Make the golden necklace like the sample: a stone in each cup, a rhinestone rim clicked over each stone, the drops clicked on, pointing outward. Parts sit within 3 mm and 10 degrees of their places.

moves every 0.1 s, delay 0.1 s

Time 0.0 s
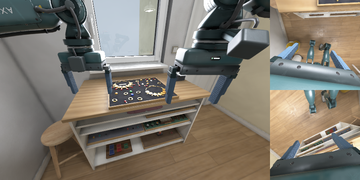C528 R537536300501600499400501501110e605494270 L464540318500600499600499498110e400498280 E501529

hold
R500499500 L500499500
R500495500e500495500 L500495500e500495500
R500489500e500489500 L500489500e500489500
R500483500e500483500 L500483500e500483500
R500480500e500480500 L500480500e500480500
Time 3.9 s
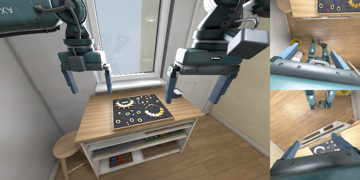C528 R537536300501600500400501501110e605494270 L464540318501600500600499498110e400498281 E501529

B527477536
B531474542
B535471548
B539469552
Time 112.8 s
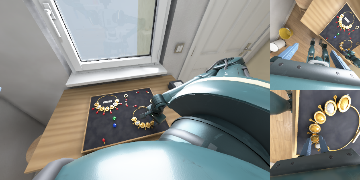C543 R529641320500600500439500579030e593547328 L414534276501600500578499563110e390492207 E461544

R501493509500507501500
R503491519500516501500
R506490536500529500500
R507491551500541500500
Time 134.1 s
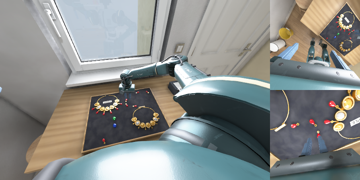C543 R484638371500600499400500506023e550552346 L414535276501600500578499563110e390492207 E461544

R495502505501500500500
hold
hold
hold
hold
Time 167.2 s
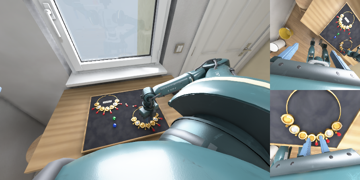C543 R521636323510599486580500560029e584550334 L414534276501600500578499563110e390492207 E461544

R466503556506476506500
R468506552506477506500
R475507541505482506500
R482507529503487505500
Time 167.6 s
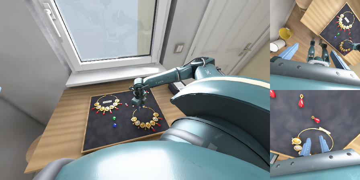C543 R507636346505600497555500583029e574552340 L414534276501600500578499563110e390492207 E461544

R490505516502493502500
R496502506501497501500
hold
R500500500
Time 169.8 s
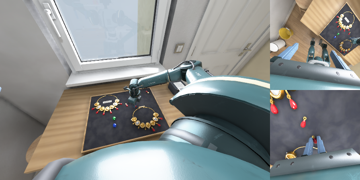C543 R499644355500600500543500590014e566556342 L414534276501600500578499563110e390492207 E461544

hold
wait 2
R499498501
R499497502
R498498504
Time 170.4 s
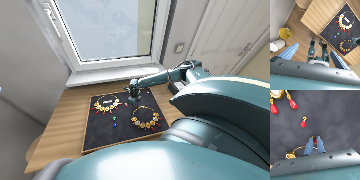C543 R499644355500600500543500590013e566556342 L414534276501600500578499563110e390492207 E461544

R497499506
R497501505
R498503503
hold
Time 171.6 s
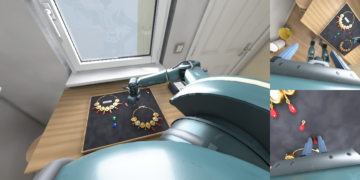C543 R498644357500600500543500590020e564557342 L414534276501600500578499563110e390492207 E461544

R500486500500497500500
R502487500500492500500
R504491500500483500500
R505495500500474500500
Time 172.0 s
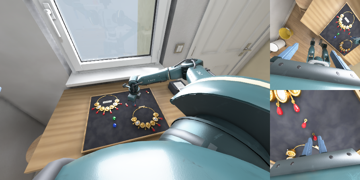C543 R498639357500600500536500593020e566555342 L414534276501600500578499563110e390492207 E461544

R506498500500471499500
R505500500500473499500
R504500500500481500500
R502500500500490500500
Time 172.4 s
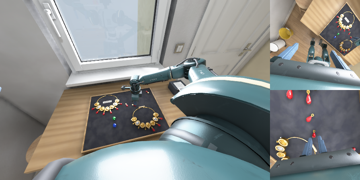C543 R500638358500600500498500600020e568553342 L414534276501600500578499563110e390492207 E461544

R501500500
hold
hold
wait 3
R498502500500509500504e498498501
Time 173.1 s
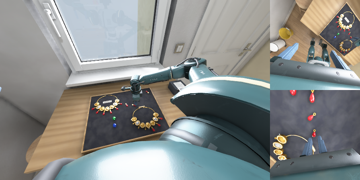C543 R501638358500600500493500600020e568553342 L414534276501600500578499563110e390492207 E461544

R496504499500518500500
R494507499500523500500
R495510498500523500500
R496511499500518501500
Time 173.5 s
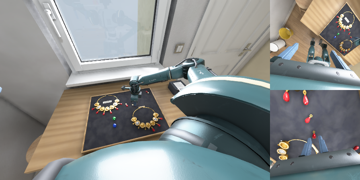C543 R500640357500600500514500599024e567554342 L414535276501600500578499563110e390492207 E461544

R498510500500511501500
R499507500
R499504500
R500502500
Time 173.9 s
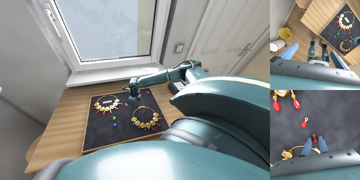C543 R498644357500600500532500595024e565556342 L414535276501600500578499563110e390492207 E461544

hold
hold
hold
R500500500500500500477
hold
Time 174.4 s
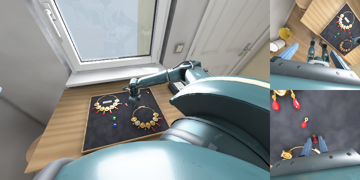C543 R498645357500600500531500595024e565556342 L414535276501600500578499563110e390492207 E461544

hold
hold
hold
hold
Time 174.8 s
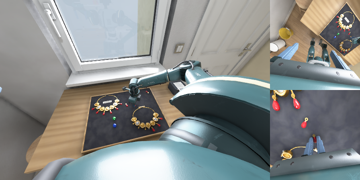C543 R498645357500600500531500595013e565556342 L414535276501600500578499563110e390492207 E461544

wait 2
R500493500
R500486498500501500500
R503483491500507500500
R507485479500515500500
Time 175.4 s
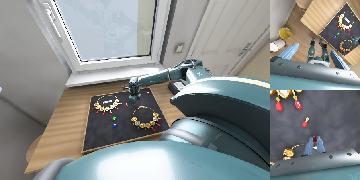C543 R498641356499600500533500594013e566555342 L414535276501600500578499563110e390492207 E461544

R514487461500527500500
R519489445499538500500
R522493437499544500500
R523498436500546500500e519500490
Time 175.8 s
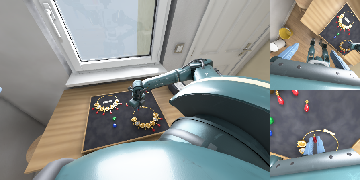C543 R505636339500600500569500572013e574553339 L414535276501600500578499563110e390492207 E461544

R523504437500546500500e514502492
R521507441499543500500
R516508453499534500500
R511507467500525500500
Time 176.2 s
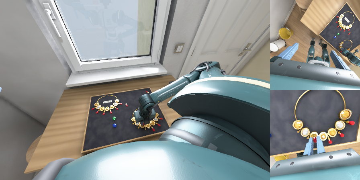C543 R514637313500600500598500518013e581554335 L414534276501600500578499563110e390492207 E461544

R506505482500514500500
R503502492499506500500
hold
hold
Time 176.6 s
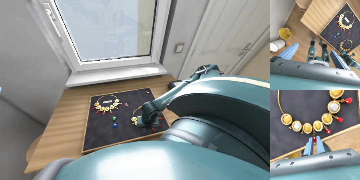C543 R516639306500600500600500500013e581557334 L414534276501600500578499563110e390492207 E461544

hold
R500500500
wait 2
R500505500
R500510501
R500511501
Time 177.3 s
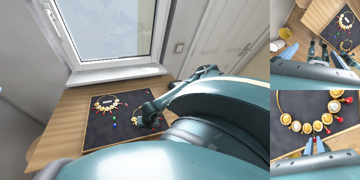C543 R516640306500600500600500500013e581557334 L414534276501600500578499563110e390492207 E461544

R501508501
R500505500
R500504500
R500504500
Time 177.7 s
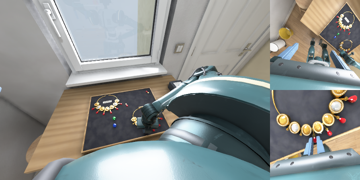C543 R516643307500600500600500500013e581559334 L414534276501600500578499563110e390492207 E461544

R500504500
hold
R500501500
hold
hold
R500500500
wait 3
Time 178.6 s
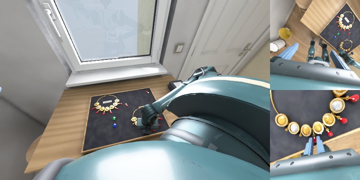C543 R517644307500600500600500500013e580560334 L414534276501600500578499563110e390492207 E461544

R500500500500500500510
R500500500500500500507
hold
hold
R500499500499500500500
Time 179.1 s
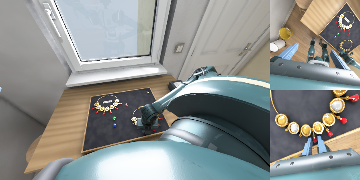C543 R517644307500600500600500500020e580560334 L414534276501600500578499563110e390492207 E461544

R500495500496500500500
R500492501492500500500
R501492501487500500500
R500495500485500500500
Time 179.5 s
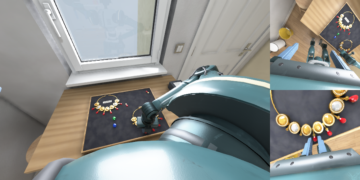C543 R517642307501600494600500500020e581558334 L414534276501600500578499563110e390492207 E461544

R499497501488500500500
R500499500492500500500
R500500500
hold
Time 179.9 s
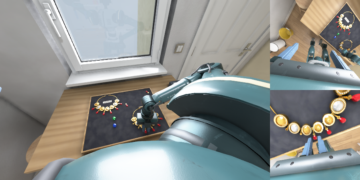C543 R517641307501597477600500501020e583555334 L414534276501600500578499563110e390492207 E461544

hold
hold
R500500500500500500481
hold
hold
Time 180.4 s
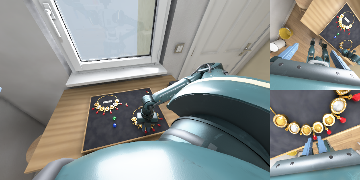C543 R517641307500597476600500501015e583555334 L414534276501600500578499563110e390492207 E461544

hold
R500501500
R500503500
R500505500
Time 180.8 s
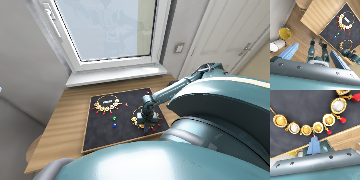C543 R516641307500597476600500500000e583555334 L414534276501600500578499563110e390492207 E461544

R500508500
R500509500
R500510500
R501512500
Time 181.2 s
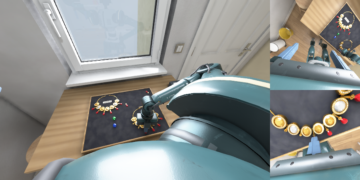C543 R516643307500597476600500501000e583556334 L414534276501600500578499563110e390492207 E461544

hold
R500509500
R500502500
R500496500
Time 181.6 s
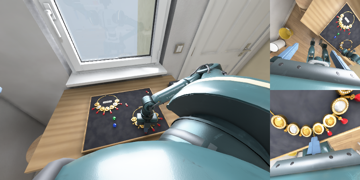C543 R516643307501597476600500501000e583556334 L414535276501600500578499563110e390492207 E461544

hold
R500497499
hold
hold
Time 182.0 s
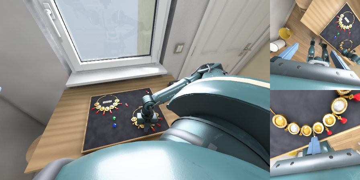C543 R516641307500597476600500501000e583555334 L414534276501600500578499563110e390492207 E461544

R500496501499500500523
R499492502500500500500
R494490509501497500500
R488490519503494500500
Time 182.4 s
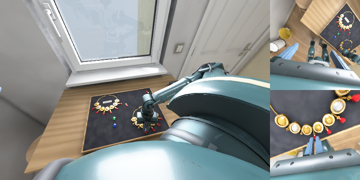C543 R516639307501597476600500501012e583555334 L414534276501600500578499563110e390492207 E461544

R476490537505489501500
R466490552507485501500e471501516
R461493560509483501500
R460498561509482502500
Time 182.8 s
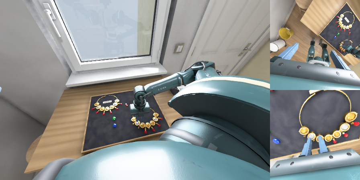C543 R505635324503599484598500518023e576555338 L414534276501600500578500563110e390492207 E461544

R461503559508482503500
R463507556508483503500
R470508545507487503500
R479507532505491502500
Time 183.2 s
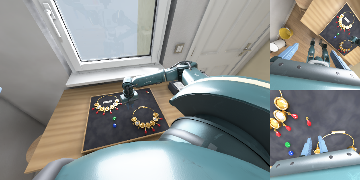C543 R489637348502600496591500542023e561558343 L414535276501600500578500563110e390492207 E461544

R489504518503495501500
R495502508502497501500
hold
hold
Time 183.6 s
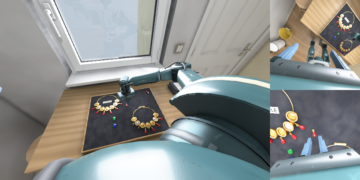C543 R485638355500600500587500548023e555559344 L414535276501600500578499563110e390492207 E461544

hold
hold
hold
R498507503e495500501
R497513506
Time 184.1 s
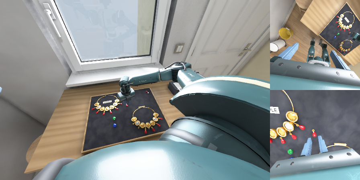C543 R485639355500600500588500548023e556559344 L414535276501600500578499563110e390492207 E461544

R497514506
R498512503500499500500
R499508501
R500504500
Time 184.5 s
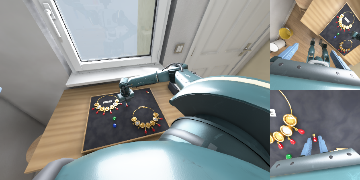C543 R484644357500600500587500549023e553561344 L414535276501600500578499563110e390492207 E461544

hold
R500501500
hold
hold
R500500500500500500477
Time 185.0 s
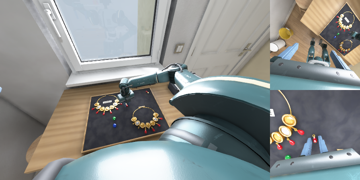C543 R484645357500600500587500549023e552561344 L414535276501600500578499563110e390492207 E461544

hold
hold
hold
hold
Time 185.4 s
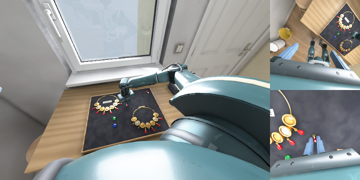C543 R484645357500600500587500549012e552561344 L414535276501600500578499563110e390492207 E461544

hold
R500493500
R501486498500501500500
R504483491500506500500
R508485481500511500500
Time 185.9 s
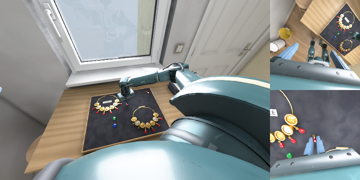C543 R484641356500600500588500548012e553560344 L414535276501600500578499563110e390492207 E461544

R514486464500521500500
R521488449500529500500
R525493440500534500500
R526499439499535500500
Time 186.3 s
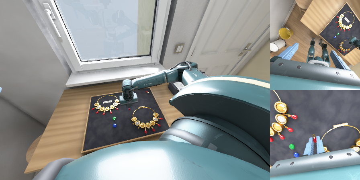C543 R491636340500600501599500517012e562558343 L414535276501600500578499563110e390492207 E461544

R525505440499534500500e516505493
R523508444499532500500
R518508455499527500500
R513506468499519500500
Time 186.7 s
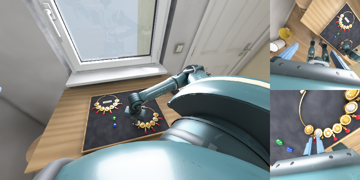C543 R501637316500600500595500470012e569560339 L414534276501600500578499563110e390492207 E461544

R507504483500511500500
R503502493
hold
hold
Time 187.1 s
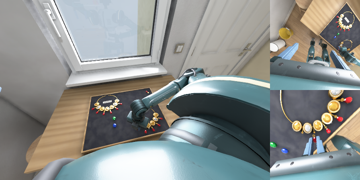C543 R504638309500600500590500457012e571563338 L414534276501600500578499563110e390492207 E461544

hold
hold
R500500500
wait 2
R501505500
R501510500
R501511500
R500508500
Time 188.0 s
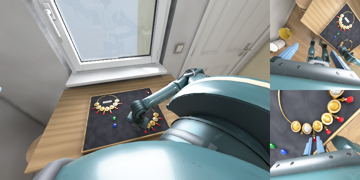C543 R504641309500600500590500457012e571564337 L414534276501600500578499563110e390492207 E461544

R500505501
R500504501
R501504500
R500504499
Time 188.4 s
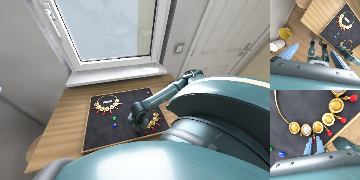C543 R504643309500600500590500457012e570565337 L414534276501600500578499563110e390492207 E461544

R500502500
R500501500
hold
hold
R500501500500500500510
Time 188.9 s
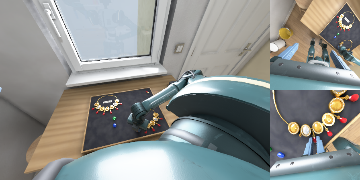C543 R504644309500600500590500457012e570566337 L414534276501600500578499563110e390492207 E461544

R500501500500500500508
hold
hold
R500497500498500501500
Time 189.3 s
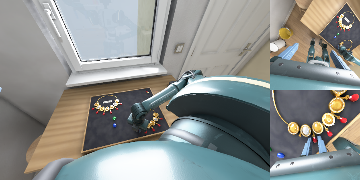C543 R504644309500600500590500457020e570566337 L414534276501600500578499563110e390492207 E461544

R500493500495500502500
R500491501491500504500
R501492500488500506500
R501495501488500506500
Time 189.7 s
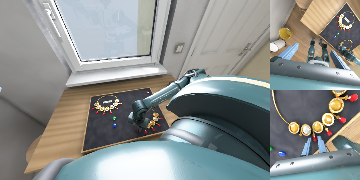C543 R504642309497600493590500457020e573563337 L414534276501600500578499563110e390492207 E461544

R501498501489500505500
R500500501493500503500
hold
hold
